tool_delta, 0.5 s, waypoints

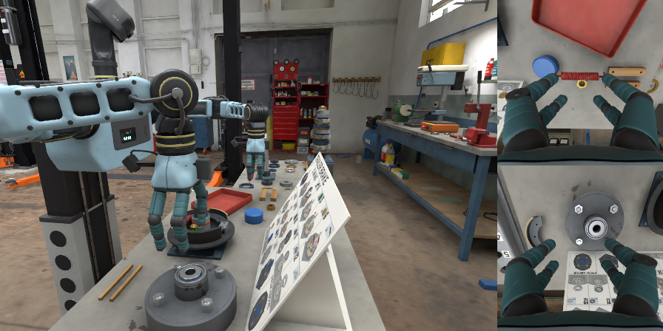R -113 216 409, 0 100 0, 15 0 99, 69, tips 19 -42 131, 19 43 131, -19 42 131, -19 -43 131. L 25 276 945, 0 100 -1, 15 1 99, 61, tips 19 38 131, 19 -39 131, -19 -28 130, -19 29 130. Base. Camera 1258, 0 25 97, 100 1 0

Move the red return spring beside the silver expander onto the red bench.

R500500500500500500499t500500500i500500500m500500500r500500500 L471624548499500500485t500494499i500510499m500501500r500500501 B500500500
